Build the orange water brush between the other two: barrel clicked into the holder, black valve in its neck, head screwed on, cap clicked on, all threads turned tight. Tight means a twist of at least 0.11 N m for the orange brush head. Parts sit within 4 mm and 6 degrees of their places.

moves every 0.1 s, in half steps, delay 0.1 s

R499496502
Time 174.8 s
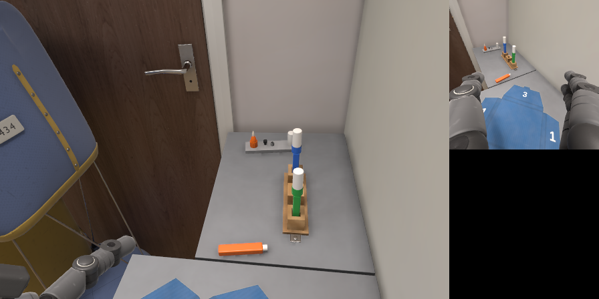C536 R478581302566540563571491431152t500408677i515590678m485590678e337613232

R497492503
R499480504e496486502
R499464504e496470502
R500450503e494456500
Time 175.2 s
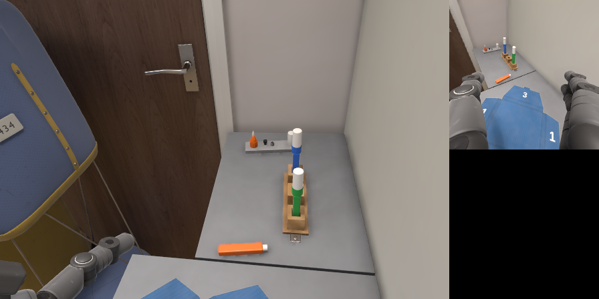C536 R478579302566540563571491431152t500408677i515590678m485590678e337612232

R499442504e498452499
R499442502e498452499
R499452502e494460500
R497458503e493464502
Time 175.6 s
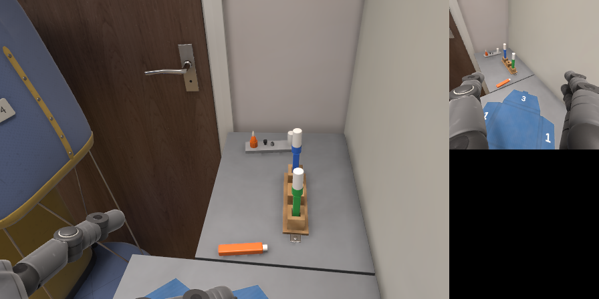C536 R478568302566540563571491431152t500408677i515590678m485590678e338601231

R499458504e493462502
R499456504e494460500
R500458503e494464500
R499466502e492470503
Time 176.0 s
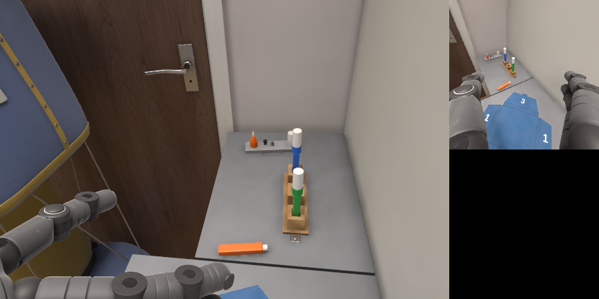C536 R478558302566540563572491431152t500408677i515590678m485590678e338590231

Re490482505
hold
R499498504
hold
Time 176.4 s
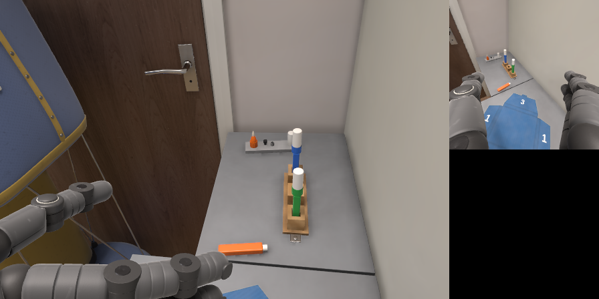C536 R478557302566540563572491431152t500408677i515590678m485590678e337588232

hold
R499496504498496499500t500503500i500497500m500497500
R500498506494490498500t500512500i500489500m500489500
R505506510490480494500i500488500m500489500
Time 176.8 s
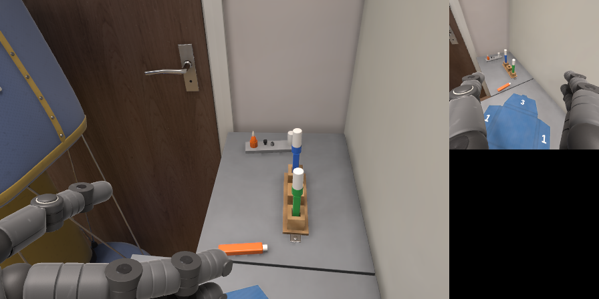C536 R478557302565540564573490432152t500410677i515588678m485588678e338588232

R511516518485468490500t500510499i500489499m500489499
R518528528480454480500t500508499i500490499m500490499
R524538536475444471500t500507500i500489500m500489500
R527548542474438462500t500506500i500488500m500488500
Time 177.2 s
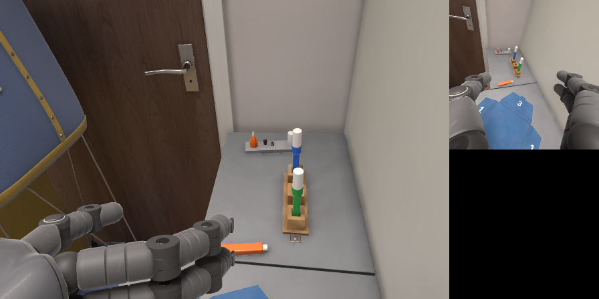C536 R482563308548543576587470461123t500425677i515571678m485571678e349585231

R526550546475438455500t500506500i500488500m500488500
R524550546477440449500t500507500i500488500m500488500e560480501
R522548545479442445500t500508500i500488500m500488500e554470499
R522544542480446443500t500508500i500488500m500488500e547464498
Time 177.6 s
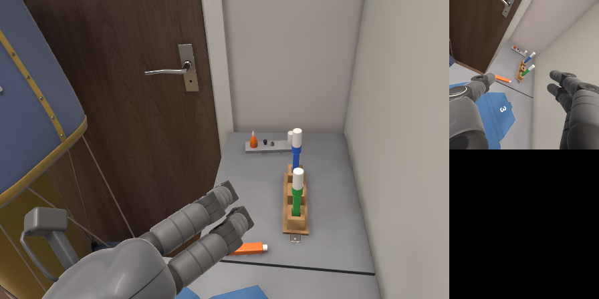C536 R487574317527543586577437507101t500433677i515556678m485557678e364583232

R521544544481448442500t500509500i500488500m500488500e550468500
R520544541482448438500t500509500i500488500m500488500
R520544541482446435500t500510500i500488500m500488500
R519542542480446433500t500510500i500488500m500488500
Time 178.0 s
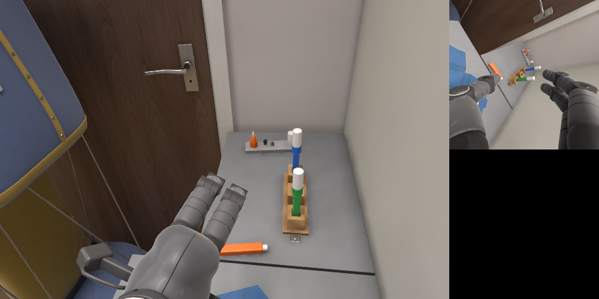C536 R491583325515545588540416536079t500443677i515544678m485544678e372579233

R517540541482446432500t500511500i500488500m500488500
R515540541482446432500t500512500i500495500m500494500
R516540540482444432500t500512500i500495500m500495500
R516538540480442431500t500512500i500496500m500496500
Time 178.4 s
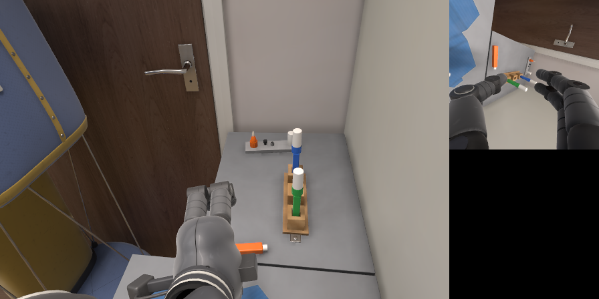C536 R495594334502553585471419551052t500458677i515532678m485532678e389576237

R516536540480440431500t500508500i500499500m500499500
R514536539480436431500t500507499i500493499m500493499
R512536539479434432500t500503500i500499500m500499500
R512534539478434434500t500507498i500495499m500495499e558456518
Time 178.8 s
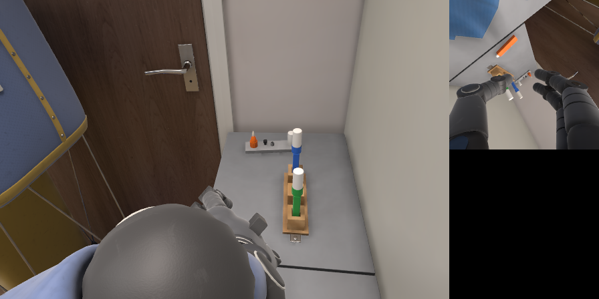C536 R498603341495564576417454533038t500467676i515527678m485527678e402571241

R511532536477432438500t500516496i500490497m500490497e555448518
R510530535477430441500t500501500i500502500m500502500e553444518
R510532535476428445500m500504501e554442523
R508530533473428448500e556446527
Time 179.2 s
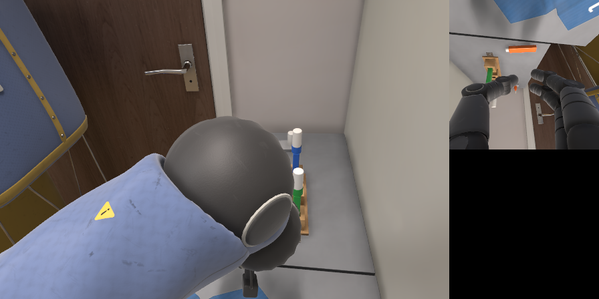C536 R501611348491579561401497488031t500473675i515526677m485526677e413560245

R507528532473426451500t500497501i500503501m500503501e555440528
R505528531472426455500e555440531
R507526529471424460500e555438537
R505528528470424464500e560440541
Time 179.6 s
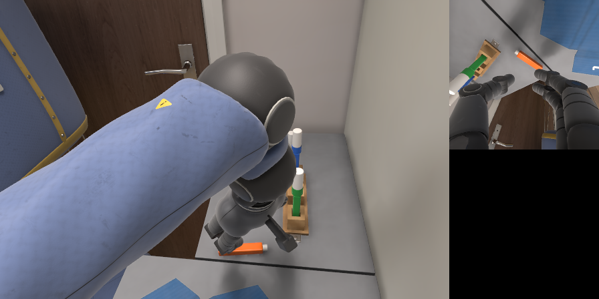C536 R502618354492592539425520437037t500470676i515529678m485529678e425547252

R504528527468424470500e561436549
R504528527467426474500e561436552
R503524524470432480500e554418554
R503518518473442485500e544396553
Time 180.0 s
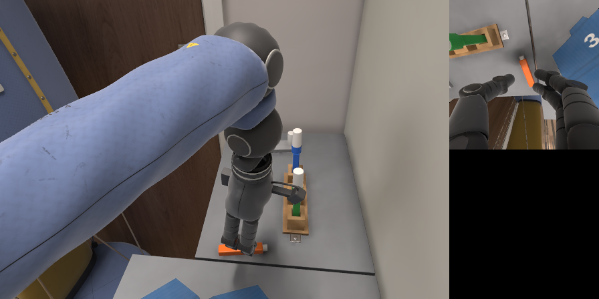C536 R503625358496599514472513405037t500470676i515529678m485529678e438532263

R501516511479458490500e534404550
R498512509484470494500e523428538
R499506504490480497500e515450529
R499504502494488498500e507468516
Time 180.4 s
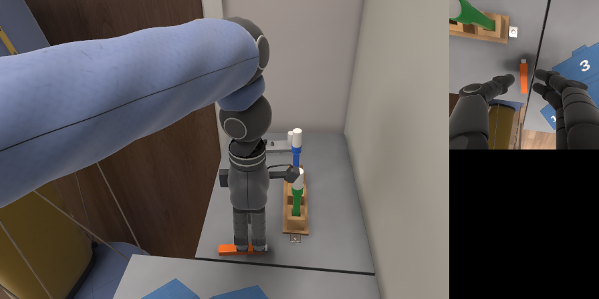C536 R503629359499600501498501400037t500470676i515529678m485529678e444515272

R499500504497494497500e504478511
Re502480510
hold
R499498502
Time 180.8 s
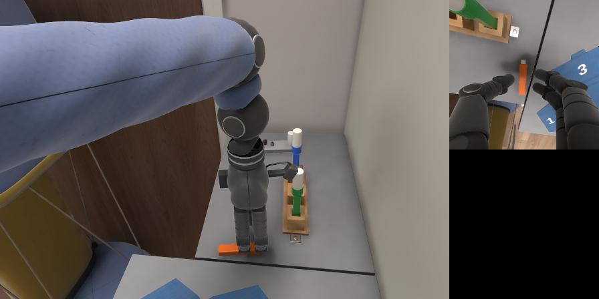C536 R504629359500600500500500400037t500470676i515529678m485529678e444511274

hold
hold
hold
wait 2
R496494505
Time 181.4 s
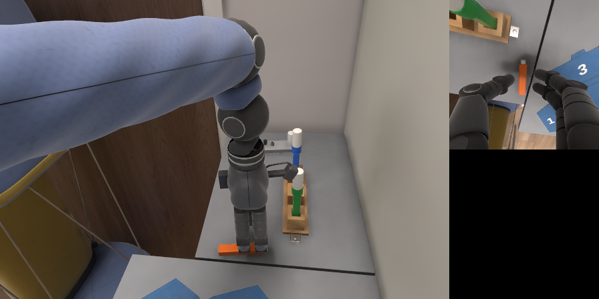C536 R504629359500600500500500400037t500470676i515529678m485529678e444510274

hold
R499496504
hold
hold
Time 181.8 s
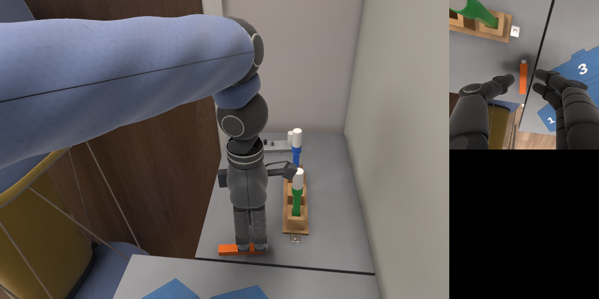C536 R503629359500600500500500400037t500470676i515529678m485529678e444510274

hold
R497500503e500492503
R497502503e500486506
R499504504500498500500e502482510
R498506506e502484510
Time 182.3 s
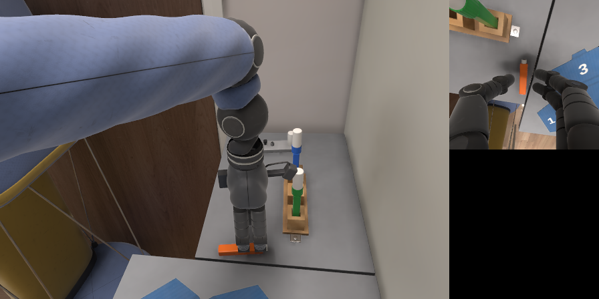C536 R503629360500600500500500400037t500470676i515529678m485529678e444508275

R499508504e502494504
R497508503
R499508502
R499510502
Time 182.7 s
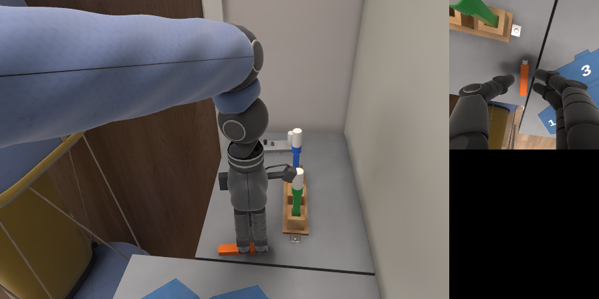C536 R503632360500600500501500400037t500470676i515529678m485529678e445506276

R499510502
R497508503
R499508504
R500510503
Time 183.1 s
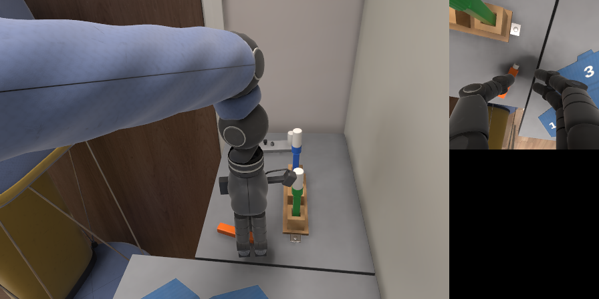C536 R503634360500600500501500400037t500470676i515529678m485529678e446508276

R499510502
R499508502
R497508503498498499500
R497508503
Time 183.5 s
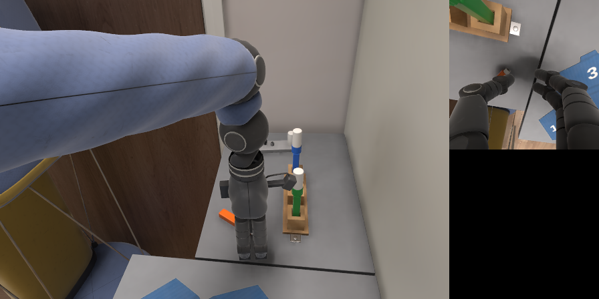C536 R503636360500600500501500400037t500470676i515529678m485529678e446510277

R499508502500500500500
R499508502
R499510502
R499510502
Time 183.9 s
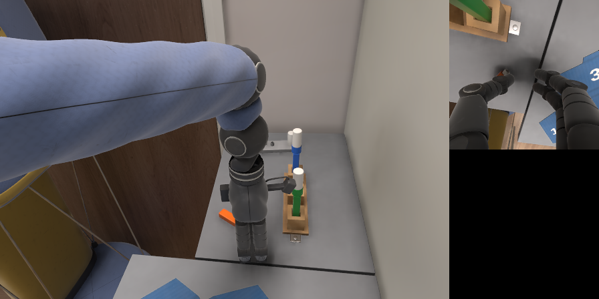C536 R503639360500600500501500400037t500470676i515529678m485529678e447511277

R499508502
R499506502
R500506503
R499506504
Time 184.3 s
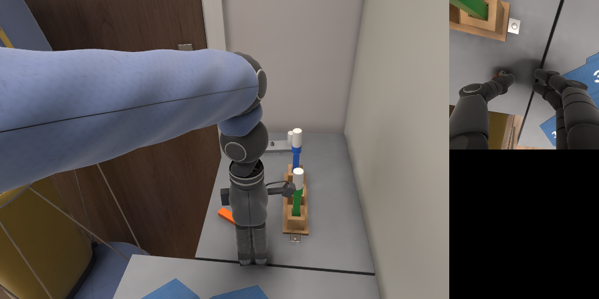C536 R503641360500600500501500400037t500470676i515529678m485529678e447513277

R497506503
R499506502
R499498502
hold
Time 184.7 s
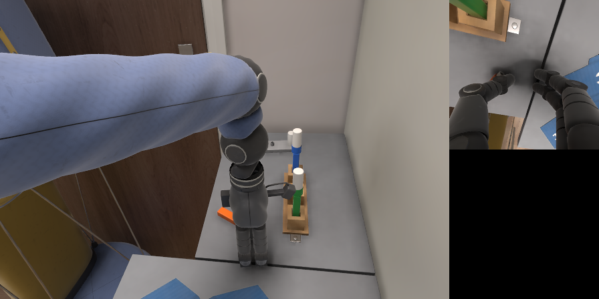C536 R503642360500600500501500400036t500470676i515529678m485529678e447513277

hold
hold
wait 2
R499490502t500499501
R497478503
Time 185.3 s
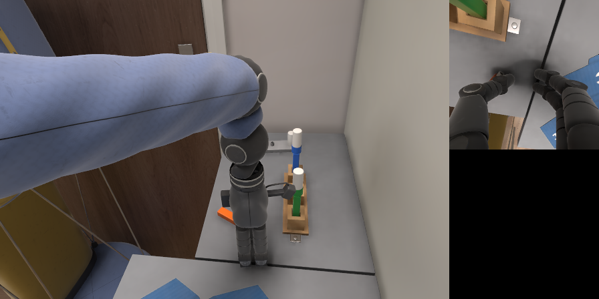C536 R503641360500600500502500400037t500470677i515529678m485529678e447513276

R495462512498506499500
R493454523498518499500
R488462542498544499500t500501499
R486478559498566499500e525502532
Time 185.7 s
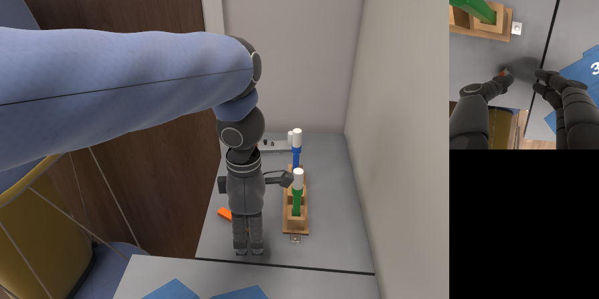C536 R502634363501600500492500400038t500469677i515529678m485529678e447510277

R487484562500570500500e526478543
R489480553500564500500e519466540
R492482538500550500500e512484523
R493494523502534501500e508506509
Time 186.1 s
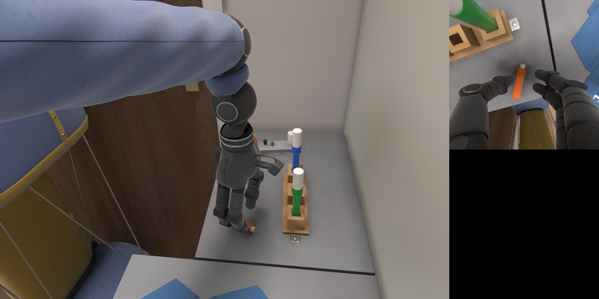C536 R500631374500600499447499415037t500470676i515529678m485529678e452505285

R498500512503518500500e503510500
R498502506501508498500e501508498
Re501510498
hold
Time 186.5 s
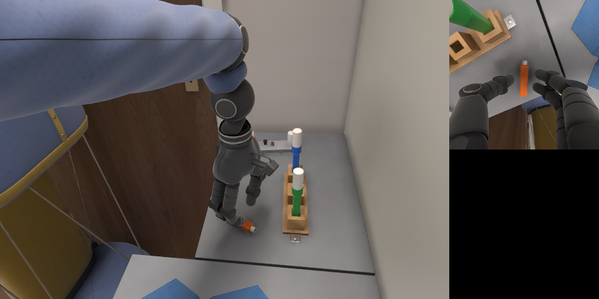C536 R499631376500600500437500423037t500470676i515529678m485529678e453506286

R500498503500500500500
hold
hold
hold
hold
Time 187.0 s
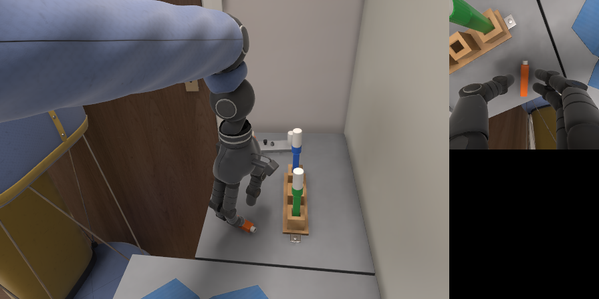C536 R499631377500600500436500423037t500470676i515529678m485529678e453506286

R497500503
R497504503500498500500
R497508500500496500500
R497508500
R497508500500498500500
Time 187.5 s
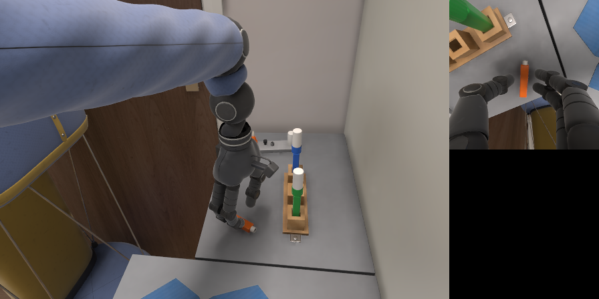C536 R499633376500600500438500422037t500470676i515529678m485529678e453507286

R497510503
R499510502
R500510503
R499508502
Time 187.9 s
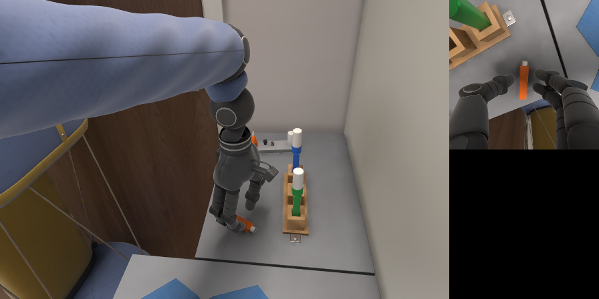C536 R499635376500600500438500421037t500470676i515529678m485529678e453508286

R497508503
R499508502
R499510502
R499510502
